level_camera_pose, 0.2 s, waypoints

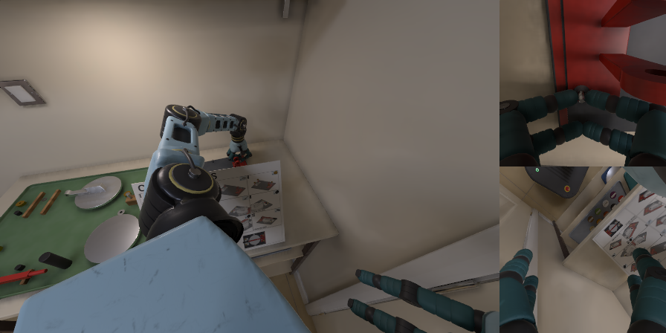R 196 281 1, -19 92 34, -82 -34 46, 112, tips 19 -66 131, 19 66 131, -19 66 131, -19 -66 131. L -55 604 631, 1 100 -1, -96 0 -29, 6, tips 19 10 110, 19 -12 110, -19 -7 108, -19 7 108. Base. Head 60 46. Camera 1437, 0 72 70, 100 0 0
R549570250481592534418466546112t500500500i500500500m500500500r500500500 L486651408501600499404500471006t500500500i500500500m500500500r500500500 B500500500 E500500

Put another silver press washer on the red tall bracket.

L486652408501600499404500471000t500496497i500506496m500501499r500499499
